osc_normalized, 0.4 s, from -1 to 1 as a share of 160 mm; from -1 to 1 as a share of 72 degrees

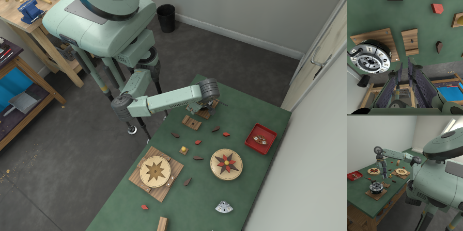R 567 -96 126, -35 5 -94, -19 -98 2, 13. Base. Camera 838 -528 996, -34 35 -87, 84 54 -11

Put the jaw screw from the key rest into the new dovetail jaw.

[0.070, -0.137, -0.343, 0.027, 0.057, 0.050, 0.78, 0.000, 0.000, 0.000]
